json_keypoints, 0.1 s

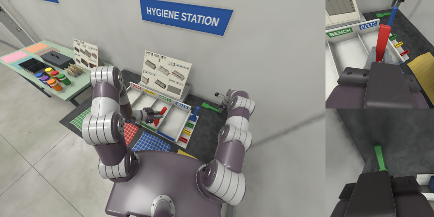R 627 -397 71, 18 -9 -98, -89 41 -20, 40. L 406 91 194, 48 -71 -51, -82 -57 1, 23. Base. Camera 16 11 830, 57 9 -82, 16 -99 0
{"right": {"points": [605.3, -386.6, 188.2, 653.6, -409.9, 76.7, 600.5, -385.1, 64.6]}, "left": {"points": [347.7, 176.2, 255.0, 388.1, 78.6, 194.1, 423.5, 103.0, 193.7]}, "base": [0.0, 0.0, 0.000]}

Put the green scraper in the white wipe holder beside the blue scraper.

{"right": {"points": [605.3, -387.2, 175.9, 653.7, -410.5, 64.5, 600.6, -385.8, 52.3]}, "left": {"points": [347.8, 176.0, 253.8, 392.3, 80.9, 193.3, 419.5, 99.6, 192.9]}, "base": [0.0, -0.2, 0.000]}
